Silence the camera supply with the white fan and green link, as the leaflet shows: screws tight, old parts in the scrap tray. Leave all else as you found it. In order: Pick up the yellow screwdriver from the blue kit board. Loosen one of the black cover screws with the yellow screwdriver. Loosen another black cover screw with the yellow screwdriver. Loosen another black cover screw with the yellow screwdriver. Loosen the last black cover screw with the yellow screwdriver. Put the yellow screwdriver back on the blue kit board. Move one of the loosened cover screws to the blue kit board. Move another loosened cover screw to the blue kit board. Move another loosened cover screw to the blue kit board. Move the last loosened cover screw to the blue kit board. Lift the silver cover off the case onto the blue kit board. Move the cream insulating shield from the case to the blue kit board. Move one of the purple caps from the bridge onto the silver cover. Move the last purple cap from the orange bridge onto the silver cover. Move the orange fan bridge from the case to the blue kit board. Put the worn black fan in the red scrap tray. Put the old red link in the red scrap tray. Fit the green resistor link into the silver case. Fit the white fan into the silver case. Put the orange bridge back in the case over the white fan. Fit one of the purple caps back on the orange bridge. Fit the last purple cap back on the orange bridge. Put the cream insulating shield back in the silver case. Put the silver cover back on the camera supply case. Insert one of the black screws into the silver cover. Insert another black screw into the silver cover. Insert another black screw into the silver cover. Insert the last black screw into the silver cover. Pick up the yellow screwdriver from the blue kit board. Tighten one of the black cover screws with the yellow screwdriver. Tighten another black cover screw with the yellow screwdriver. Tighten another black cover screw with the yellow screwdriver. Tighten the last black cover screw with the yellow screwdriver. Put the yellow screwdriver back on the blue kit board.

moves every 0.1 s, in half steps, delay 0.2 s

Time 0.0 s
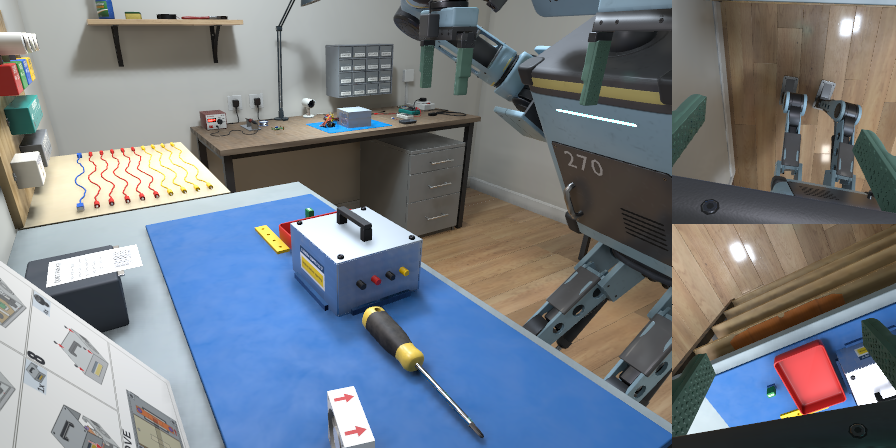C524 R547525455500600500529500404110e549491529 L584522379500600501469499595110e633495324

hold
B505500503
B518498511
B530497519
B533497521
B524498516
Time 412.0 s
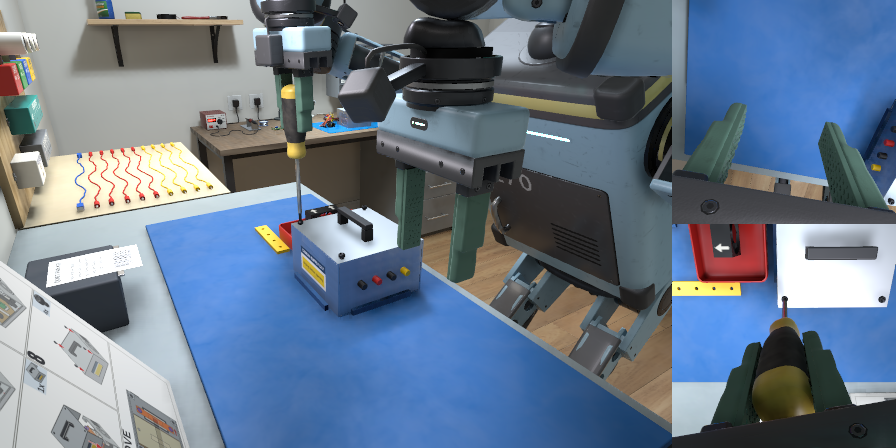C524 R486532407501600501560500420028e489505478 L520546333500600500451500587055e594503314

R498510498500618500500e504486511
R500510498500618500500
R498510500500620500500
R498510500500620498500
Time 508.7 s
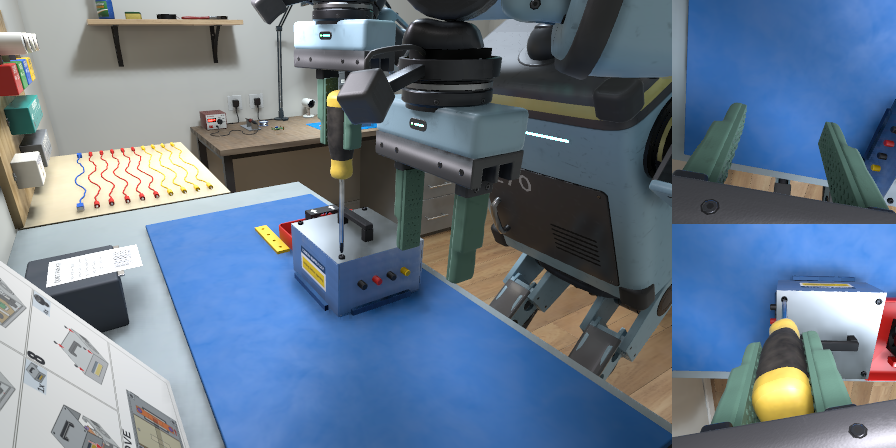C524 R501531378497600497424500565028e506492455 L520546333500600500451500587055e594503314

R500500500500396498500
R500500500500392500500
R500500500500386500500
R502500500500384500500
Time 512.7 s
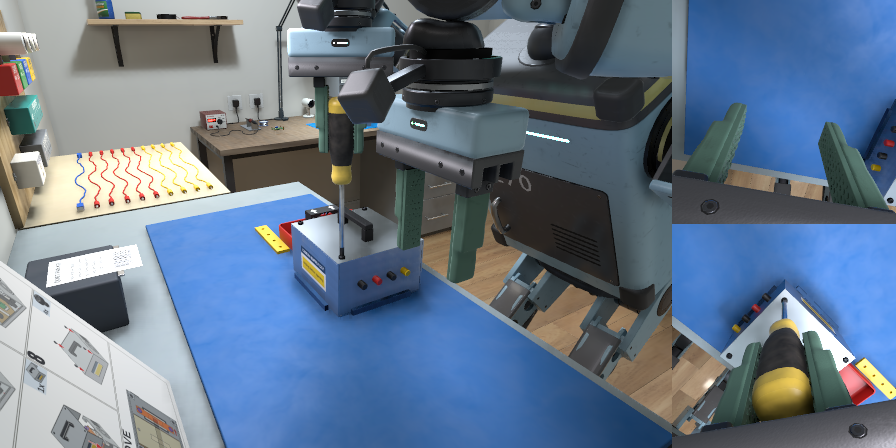C524 R501532378499600496401499515028e505491456 L520546333500600500451500587055e594503314

hold
hold
R500508500502546500500
R500508500502580500500e514484498
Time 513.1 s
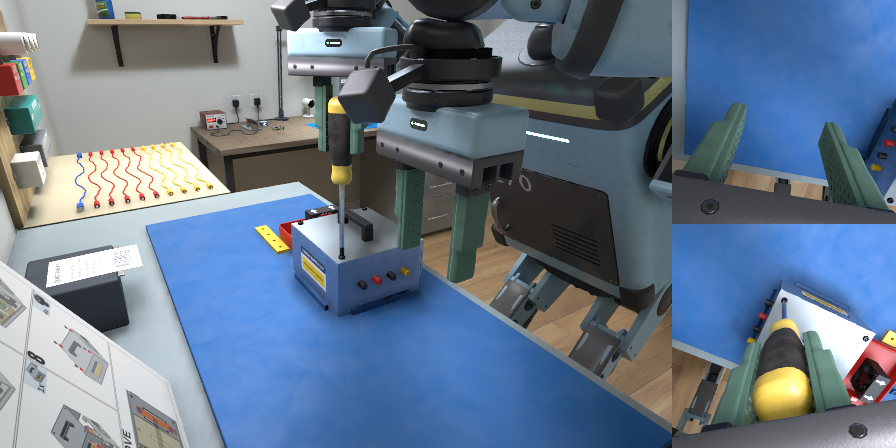C524 R501532378498600496408499539028e506490456 L520546333500600500451500587055e594503314

R500508500500560500500e511486498
Re504496499
hold
hold
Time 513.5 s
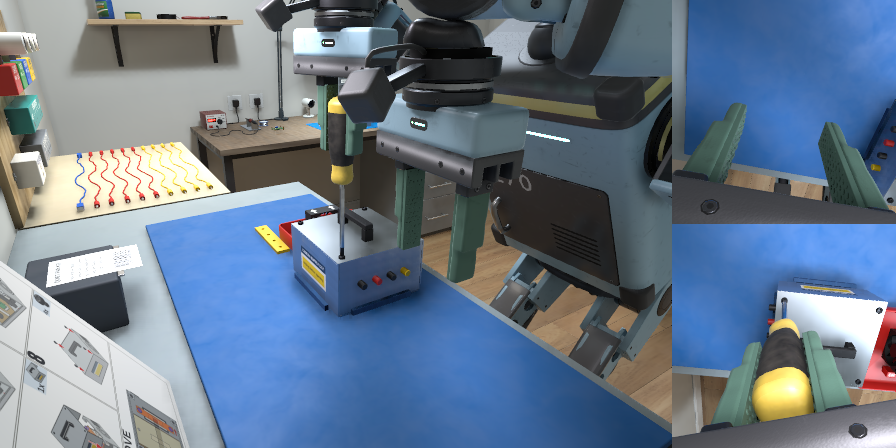C524 R501532378496600497428499569028e508488456 L520546333500600500451500587055e594503314

R498508500500546498500
R498508500500582498500
R500508500502562498500
hold
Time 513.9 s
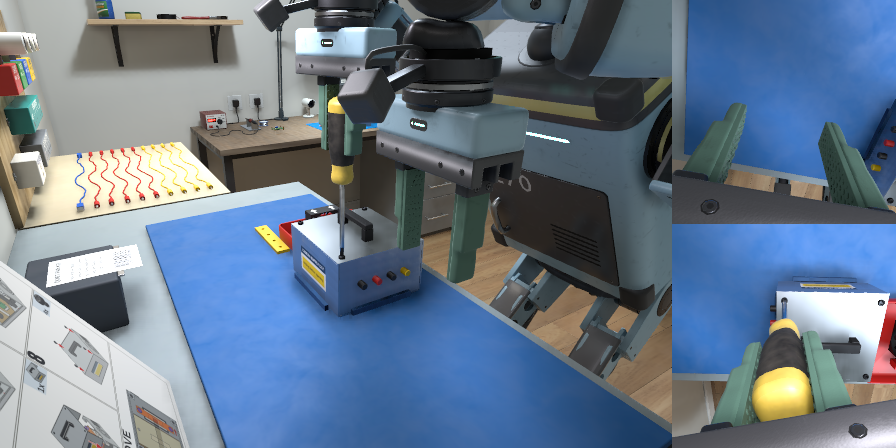C524 R501532378497600497438500579028e509487456 L520546333500600500451500587055e594503314

hold
R500508500500506500500
hold
hold
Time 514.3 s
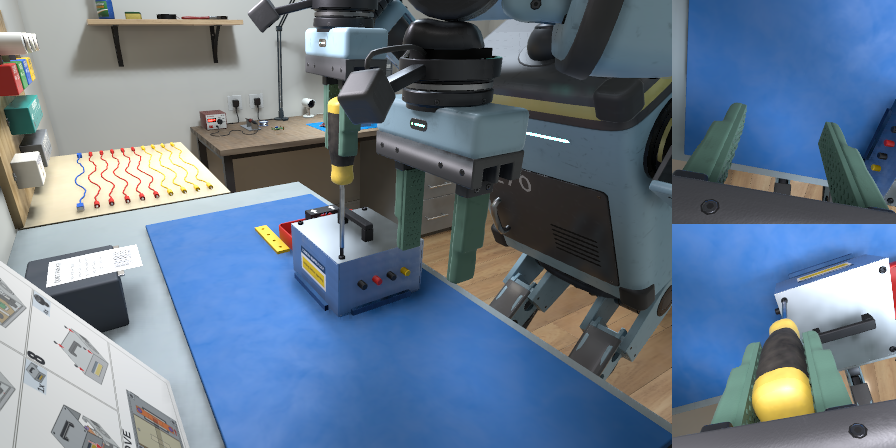C524 R501532378496600499460500592028e510486455 L520546333500600500451500587055e594503314

R500508500500496498500
R500506500500490498500
R500494500500490498500
R500482500
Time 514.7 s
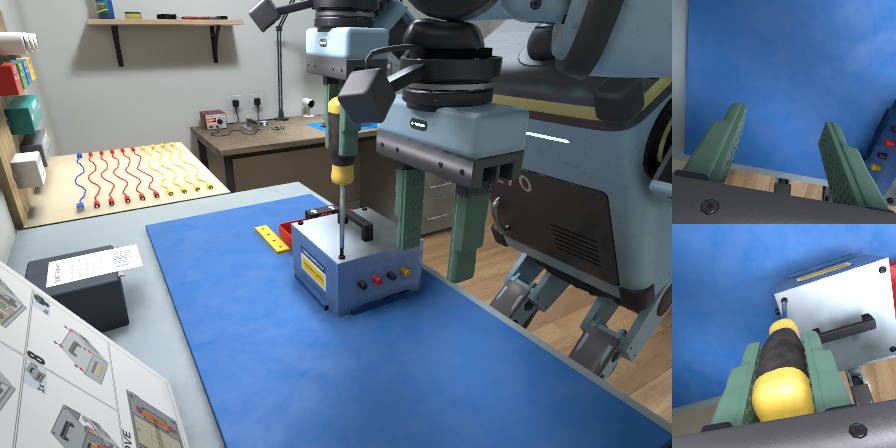C524 R501532378496600498459500591028e510486455 L520546333500600500451500587055e594503314

R500482500
hold
hold
hold
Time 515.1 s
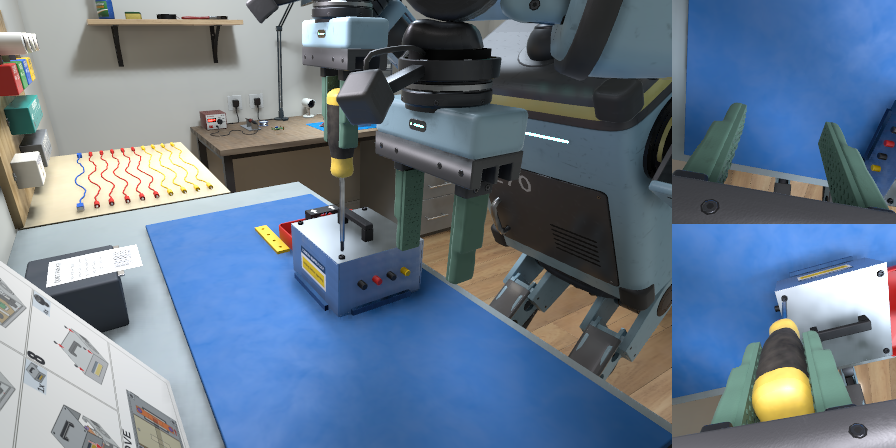C524 R501530378497600498455500589028e510486455 L520546333500600500451500587055e594503314

R495488505500488500500
R490478511500474500500
R480480521500470500500
R471486530500472500500
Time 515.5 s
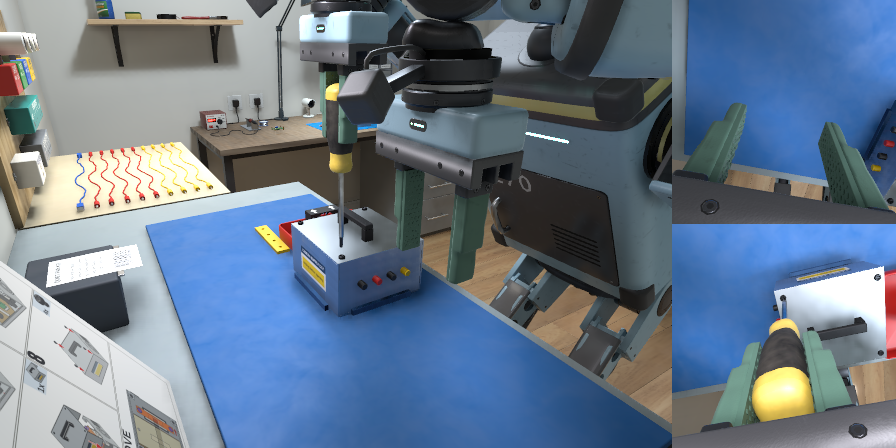C524 R500528379497600498449500586028e510486455 L520546333500600500451500587055e594503314

R463492536500472500500 L497500504500496502500
R458498542500470500500 L494500509501490504500
R456500547500470500500e476500545 L491498519503484509500
R453502551500470500500 L487498528504476511500
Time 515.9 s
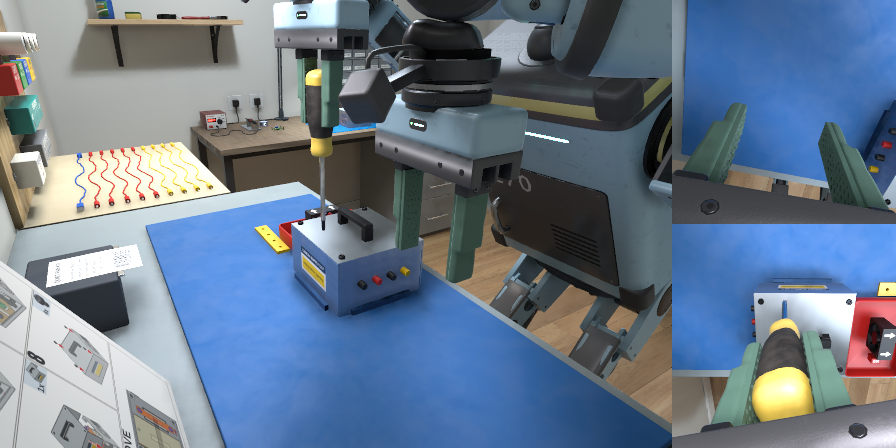C524 R493526386497600498431500572028e506486461 L519546334499600500449499586055e594503314

R451506553500472500500 L483498538506466515500
R451512551502472500500 L478498545509456520500
R454512547502470500500 L473496554512448522500
R458514544500470500500 L469496562516442525500e503488505
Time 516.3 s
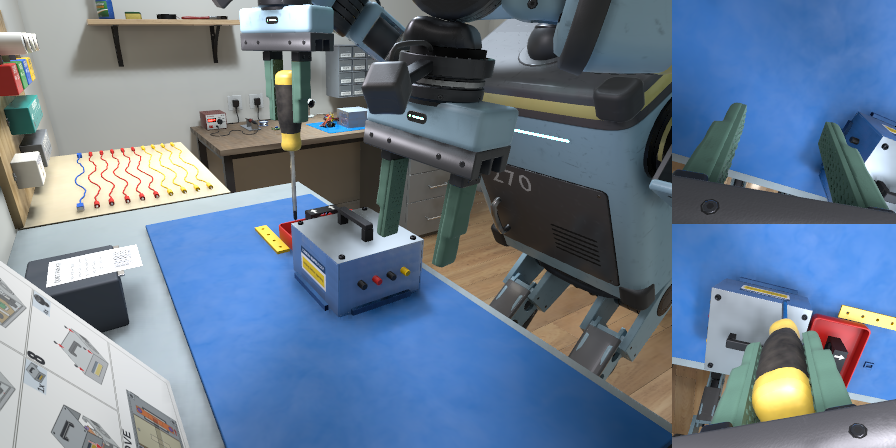C524 R483527397498600497417500555028e501487471 L516545341489599502432490573055e594503314

R465518541500470500500 L466496569522436528500e505484505
R470520533500472500500 L465494573528434529500e501486506
R478522523500472500500 L466492571532436528500
R486526514500472500500 L466494569536438526500
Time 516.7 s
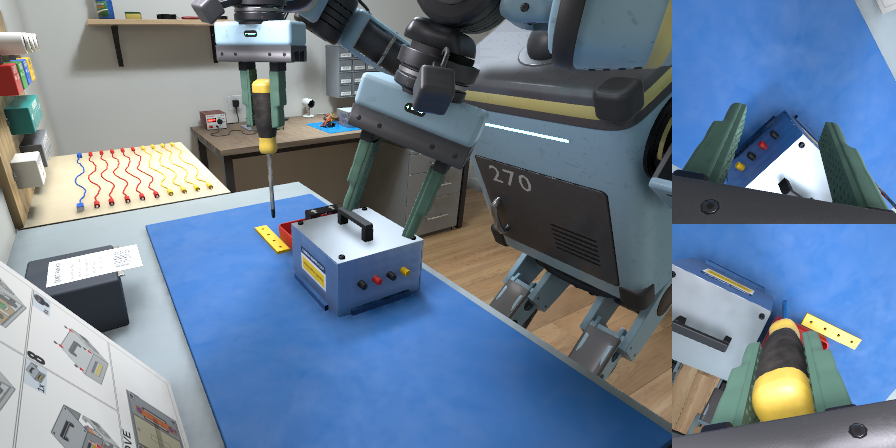C524 R474530407498600497406499534028e496491480 L509544355467594506412467533055e595500315

R493516505500482500500 L466492569540440525500
L468492570543444523500
L468492570545446524500e473516506
L468492572549446524500e456552499
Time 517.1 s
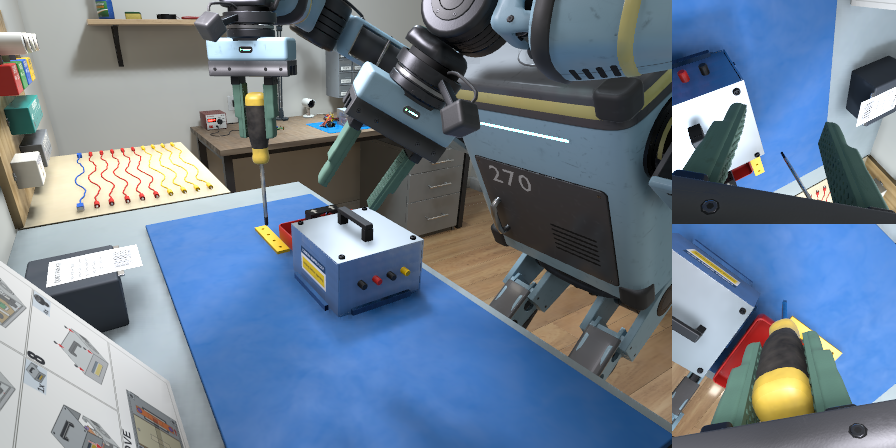C524 R471535409499600497402499519028e493495483 L501543371445583511417448480055e593498317

R500500500 L466490569553448523500e449560502
L466488569557452524500e451544512
L468488570559456522500
L471490566558462520500
